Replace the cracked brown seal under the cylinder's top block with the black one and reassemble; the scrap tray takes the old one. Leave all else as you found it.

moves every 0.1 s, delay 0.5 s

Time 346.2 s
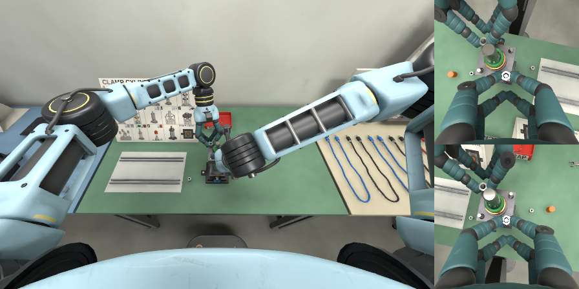C554 R506614312491589544598500519006t518489630i519511631m481505628r481495628e580534299 L492615333509589455402500479006t519510630i519487630m481495628r481505628e431560305 E500554

Rt500518491i499472483m500478486r500522486 Lt500484492i500524487m500518489r500482489
Rt500506498i500490496m500492496r500508496 Lt500495498i500509497m500506497r500494497
Rt500499500i500501500m500501500r500499500 Lt500501500i500499500m500499500r500501500
Rt500497500i500503500m500503500r500497500 Lt500503500i500497500m500497500r500503500
Rt500496500i500505500m500505500r500495500 Lt500504500i500495500m500495500r500505500
Rt500494500i500507500m500509501r500491501 Lt500506500i500493500m500492501r500509501
Rt500494500i500505500m500509502r500491502 Lt500506500i500496500m500491502r500509502
Rt500498500m500508502r500492502 Lt500504500m500492502r500508502
R500499498500499500500 L499499498500499500500
R503498498500490500500m500503501r500497501 L497498499500491500500m500497501r500503501
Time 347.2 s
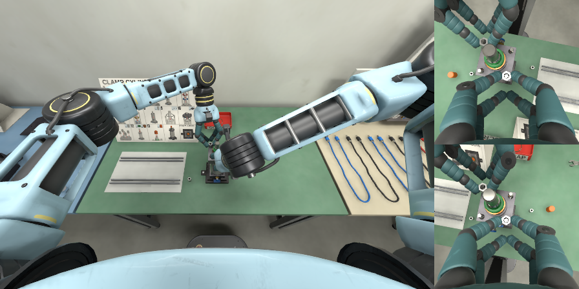C554 R506614313491589544598500519012t518485630i519514631m481508629r481492629e579534299 L492614333509589455402500480012t519514631i519485631m481492628r481508628e431560305 E500554

R506495497500481500500 L493494500500482500500m500498501
R510486495500477500500 L489486503500477500500e475493496
R515475494500477500500t501499500i500499500m500499500r500501500 L485475504501476500500r500499500
R527464503496476497500t501503499i500493498m500493498r500506498 L473463498504475502500t500495499i500507498m500508498r500492498
R540456515492475495500t500499500i500499500m500499500r500501500 L459454490508472505500t499500500i500500501m500501500r500499500
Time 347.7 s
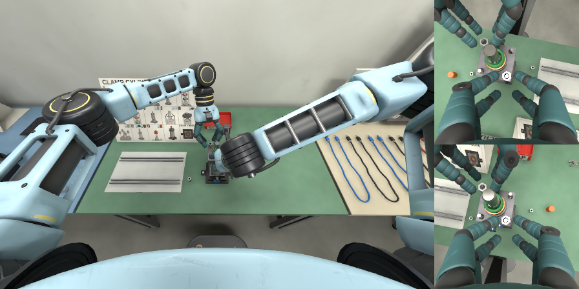C554 R506614312491589544598500520022t518481630i519519631m481518631r481482630e579534299 L492614333509589455402500479023t519520631i519480631m481482630r481518630e431560305 E500554

R548450525489474493500t500504499i500493498m500493498r500507498 L450449483510470508500t500494498i500510497m500511496r500490496
R551448528488473492500t500500501i500502501m500503501r500497501 L445447480511469510500t500501501i500498501m500497501r500504501e440469464
R552447529488472490500i500503501 L445447480510468511500e449470462
R550450527489474490500 L447450481509470511500r500506502e458475463
R536463519492481493500 L462464486505478508500e474483474
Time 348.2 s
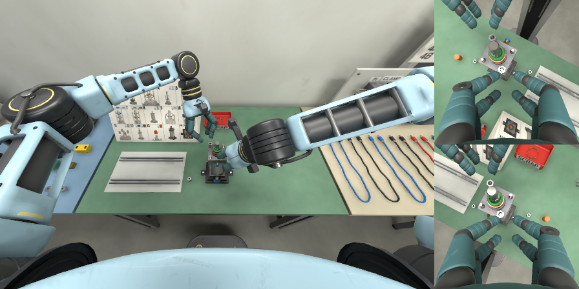C555 R512605312479590538587499550018t519482630i519516630m481516630r481484630e593531291 L485605334522590463414500449018t519518630i519483630m481484630r481515630e420556302 E500554

L479480492
R507492503498496498500
hold
R501499499
hold
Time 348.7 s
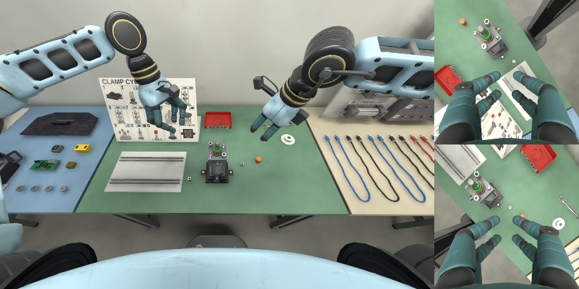C554 R533585324481597516563500578019t519482631i519518631m481518631r481482631e609532277 L464585328520597488444501417019t519518631i519482631m481482631r481518631e396544288 E500554

R499500498
R496500497498502502500
R490500496495504507500
R482499494491508513500
R473498493487512520500
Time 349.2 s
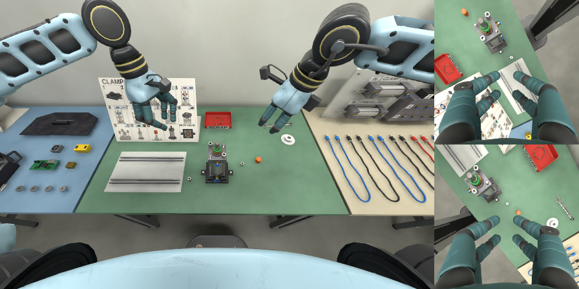C554 R536582325482598512558501582020t519482631i519518631m481518631r481482631e609531276 L460581326518598489450500414020t519518631i519482631m481482631r481518631e392542284 E500554

R465494492482517526500
R459488493476523532500
R454479497469529537500e502515505
R453469505463534542500
R456458516457538545500
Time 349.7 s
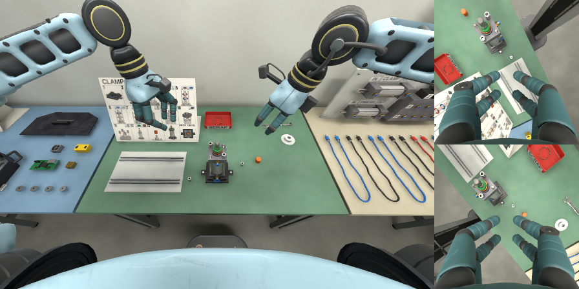C554 R532582324474596507562511578020t519482631i519518631m481518631r481482631e609532277 L460581326518598489450500414020t519518631i519482631m481482631r481518631e393542284 E500554

R465449530450542548500
R477444543445544549500e505525502
R492443555441545550500e506523499
R506447562440544549500e507519496
R519456564440543546500e508512492
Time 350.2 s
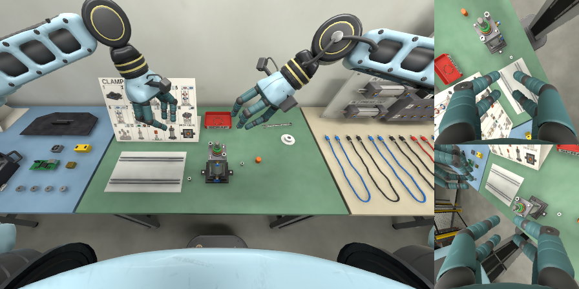C554 R513574323432572490565566537020t519482631i519518631m481518631r481482631e610537279 L461581326518598489450500414020t519518631i519482631m481482631r481518631e393542284 E500554

R527468559441540541500e508505490
R530484549442538535500e509499487
R529503537443535528500e508495487
R524524525443533519500e506492489
R515547514442532506500e501489496
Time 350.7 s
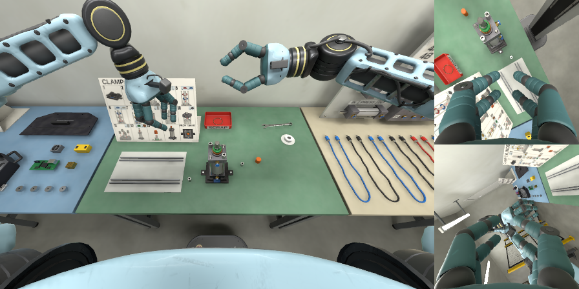C554 R505550343401510512502584445020t519482631i519519631m481518631r481482631e612546280 L460582326518598489450500414020t519518631i519482631m481482631r481518631e392542284 E500554

R506562504443529493500e492485507
R499564496448525481500e483482518
R498549492457521475500e475482526
R502525493465521474500e471486530
R509501496472524478500e471493530
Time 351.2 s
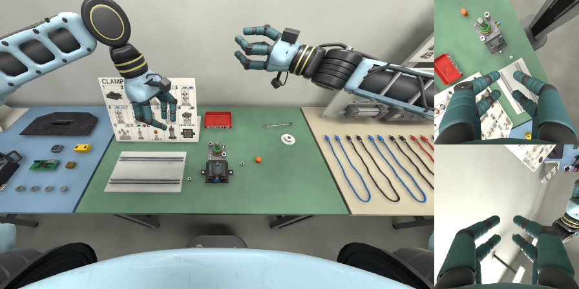C554 R517548362419501559441510420020t519482631i519519631m481518631r481482631e615545275 L460581326518598489450500414020t519518631i519482631m481482631r481518631e392542284 E500554

R518483497477529485500e472496527
R526475496478534492500e475501524
R532477491476538498500e478505521
R532492482470540502500e480507519
R527516469460540504500e480508518
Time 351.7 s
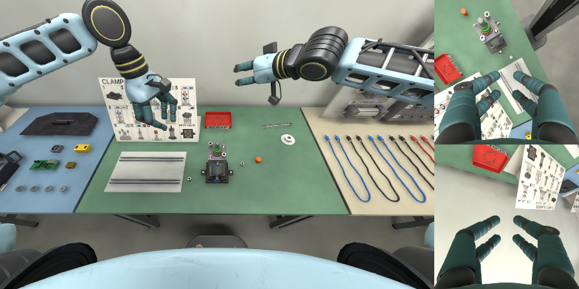C554 R519569363451559565415485450020t519482631i519519631m481518631r481482631e609540281 L461581326518598489450500414020t519518631i519482631m481482631r481518631e393542284 E500554

R518536459453536504500
R509544455452529503500
R503540457457522502500e487510511
R500532463464516501500e490507508
R498523470472512501500e492505506
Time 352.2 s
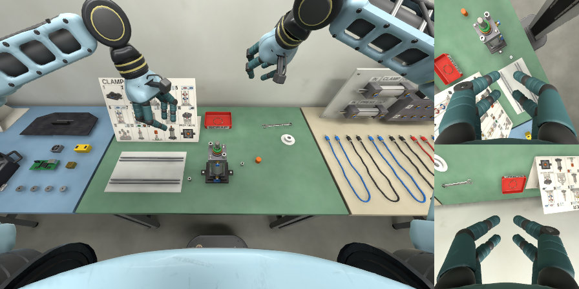C554 R530563359486584552402482502020t519482631i519519631m481518631r481482631e600540290 L461582326518598489450500414020t519518631i519482631m481482631r481518631e393542284 E500554

R499516478480508501500e495504504
R499509486488505500500
hold
R500501496497501500500
R500500498
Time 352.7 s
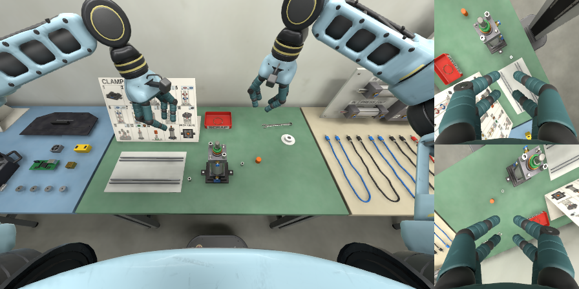C554 R534579342492600499411494545020t519482631i519519631m481518631r481482631e595544294 L461581326518598489450500414020t519518631i519482631m481482631r481518631e393542284 E500554

hold
hold
hold
L501500500501500500500
L502501503503500499500
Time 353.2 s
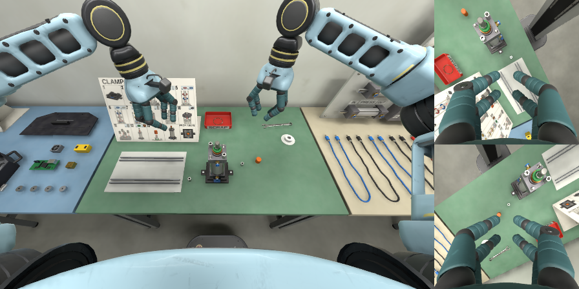C554 R533582337491599485414500550020t519482631i519519631m481518631r481482631e594545295 L461581326518598489450500414020t519518631i519482631m481482631r481518631e393542284 E500554

L504503508506500498500
L507506515511501497500
L510508522516502495500e498500498
L513509530522503493500e496500496
L515507536528505491500e495501495
L519503540533508490500e493504494
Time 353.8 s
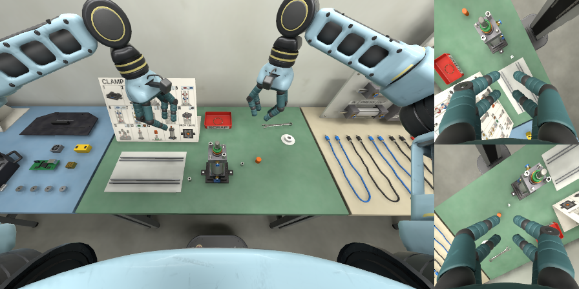C554 R533582337491598485414500550020t519482631i519519631m481518631r481482631e594545296 L461582327518598490450501414020t519518631i519482631m481482631r481518631e393542284 E500554

L523497542538512489500e493505494
L528490541543516489500e493503493
L533481535547521488500e492505492
L539472524551526488500e491505491
L545464507553532487500e490507490
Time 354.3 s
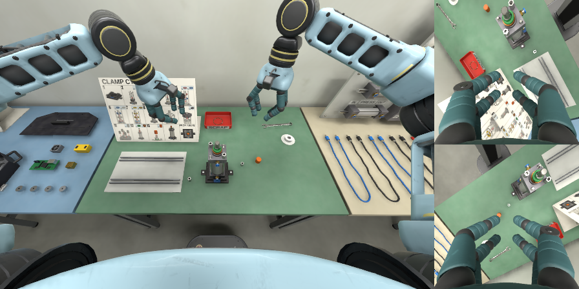C554 R533582337491598485414500550020t519482631i519519631m481518631r481482631e594545296 L465585337525596512448524418020t519518631i519482631m481482631r481518631e392542283 E500554

L551459486555539487500e490508490
L554457460555545487500e490507489
L553459432555550486500e491507489
L547465404554555486500e490507488
L538475384553558487500
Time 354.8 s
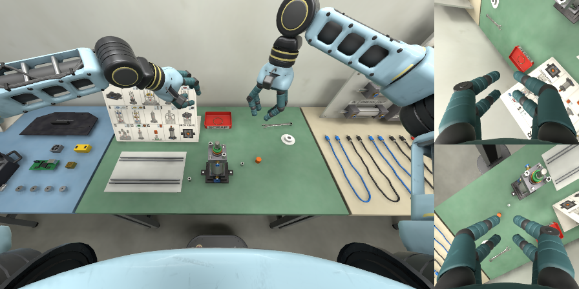C554 R533582337491598485414500550020t519482631i519519631m481518631r481482631e594545296 L479579356550565557440574469020t519518631i519482631m481482631r481518631e389544281 E500554

L529490388550556493500e498508500
L520505410545549500500e507511511
L514518434543541506500e511513517
L507525446548538510500e511513517
L494528444563542511500e510506513
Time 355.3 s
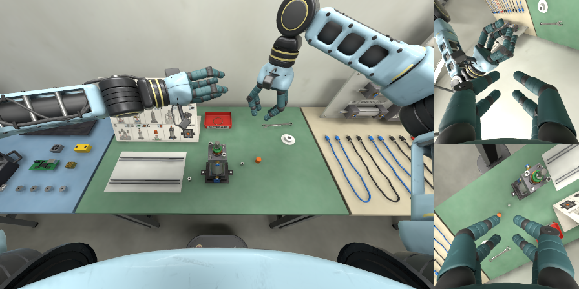C554 R533582337491598484414500550020t519482631i519519631m481518631r481482631e594545296 L501561334592510538466569563020t519518631i519482631m481482631r481518631e385546276 E500554

L478531445578549512500e507497508
L462537455586555513500e503493504
L450542476584556516500e504489503
L444541501577553521500e503490503
L441534522569547524500e504489502
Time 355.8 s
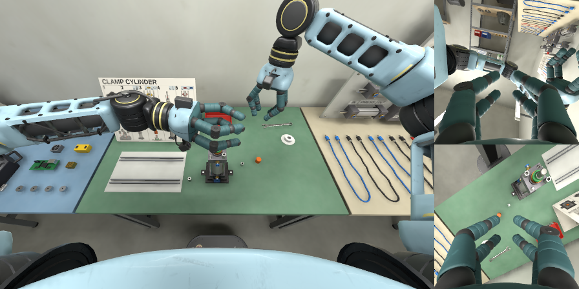C554 R533582337491598485414500550020t519482631i519519631m481518631r481482631e594545296 L508564300597509479520511597020t519518631i519482631m481482631r481518631e386551278 E500554

L443522536561540527500e503490502
L446510541552533527500e502492501
L452500541543526527500e503491502
L458493538535520525500e502493502
L466490532528515521500e503494502
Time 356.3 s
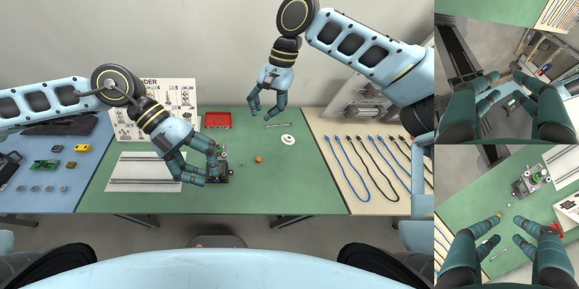C554 R533582337491598485414500550020t519482631i519519631m481518631r481482631e594545296 L493579286566563459575443533020t519518631i519482631m481482631r481518631e387549280 E500554

L474490524521510517500e501495501
L483492515514506511500e502497501
L491494507508503507500
L496497502
hold
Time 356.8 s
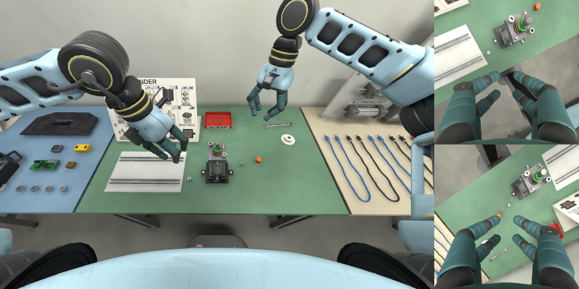C554 R533582337491598485414500550020t519482631i519519631m481518631r481482631e594545296 L469585304521598500589481458020t519518631i519482631m481482631r481518631e387546279 E500554

hold
hold
R497525499502497500500t500498500i500501500m500501500r500499500 L504525499499497501500t500501500i500499500m500499500r500501500
R495551499503494499500 L507550498498495501500
R493571499504492499500t500499500 L508570498497492501500
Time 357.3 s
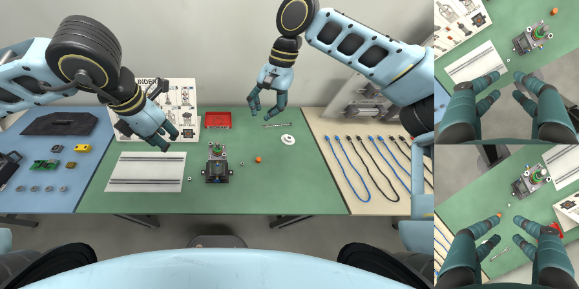C554 R533582337491598485414500550020t519482631i519519631m481518631r481482631e594545296 L463582310509598515586500450020t519518631i519482631m481482631r481518631e387545279 E500554

R493576500504491499500e500529503 L508576498497491501500
R493578499504491499500 L507578498497491501500
R494578498504491499500 L506579497497491501500
R495578498504491499500e494528502 L505579497497491501500
R496578498504491499500 L505579497498492501500e512531509
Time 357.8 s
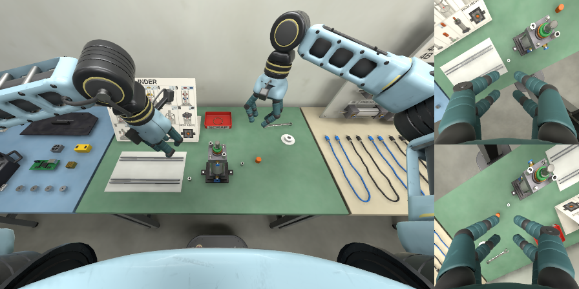C554 R532592338493599486412500547022t519480631i519519631m481519631r481481631e594548296 L464592310507599514588500453022t519519631i519481631m481481631r481519631e388547281 E500554

R496578499 L504579498499494501500
R496575499 L503575498
R498554499502499500500 L502554498500499500500
L501529498
hold
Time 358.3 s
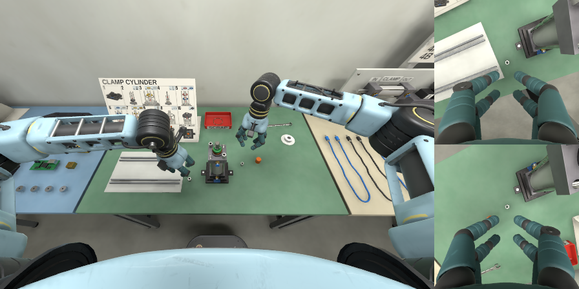C554 R530624338496599490406500535023t519481631i519519631m481519631r481481631e593561297 L467624310504600509594500465022t519519631i519481631m481481631r481519631e391560285 E500554

hold
hold
R500500499
hold
hold
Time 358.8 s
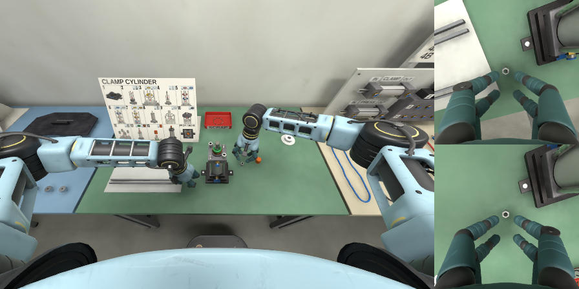C555 R529648337497600491405500531023t519481631i519519631m481519631r481481631e589571297 L468647309503600508595500468022t519519631i519481631m481481631r481519631e396571287 E500554

L500500499
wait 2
R501509499500501500500t500502499i500496499m500496499r500504499 L499510499500501500500t500497499i500503499m500504499r500497499
R501517498500502500500t500506498i500490497m500490497r500510497 L498519498t500494498i500508497m500509497r500491497
R501521498t500502499i500496499m500496499r500504499 L498523498500502500500t500498499i500503499m500504499r500497499
R501519499t500499501i500502501m500502501r500498501 L499519498t500501501i500499501m500498501r500502501
R500512499 L500512499
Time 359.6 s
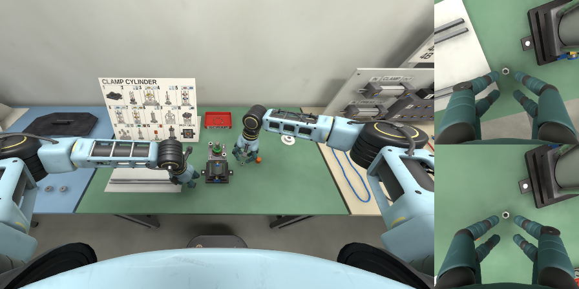C554 R528648337497600492405500531023t519481631i519519631m481519631r481481631e589571297 L468648309503600508595500468022t519519631i519481631m481481631r481519631e396571287 E500554

Lt500502501
hold
Rt500505500i500495500m500495500r500505500 Lt500495500i500504500m500505500r500496500
Rr500505500
Rt500505500i500495500m500495500r500505500 Lt500495500i500504500m500505500r500495500
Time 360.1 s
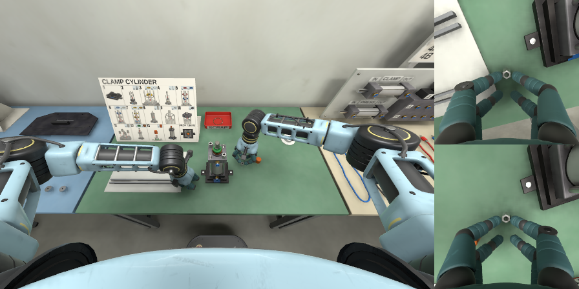C554 R529654337497600492406500533015t519483630i519514630m481514630r481486630e588574297 L468654309503600508594500467015t519516630i519485630m481485630r481515630e396574287 E500554

Rt500502499i500497499m500497499r500503499 Lt500499500i500501500m500501500r500499500
Rt500506497i500490496m500491496r500509496 Lt500495498i500507497m500507497r500493497
Rt500511495i500483492m500485493r500515493 Lt500490496i500515494m500514494r500487494
R500497499t500512495i500481491m500484492r500516492 L500498499t500487494i500519491m500518491r500483492
R500487499r500512494 L500487499t500489495m500513494
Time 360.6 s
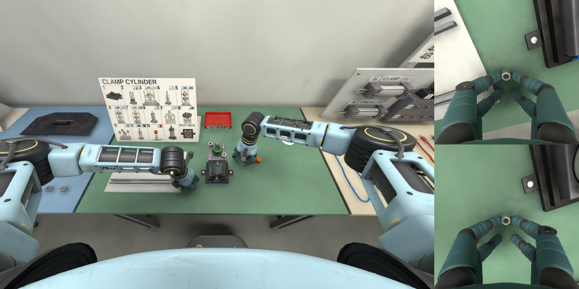C554 R529655337497600492406500533015t519484631i519515631m481515631r481485631e587575297 L468656309503600508594500466015t519515631i519484631m481485631r481516631e397574287 E500554

R500478499 L500477499t500488495i500518492
R501479499 L500479499
hold
L500495499
R500498499
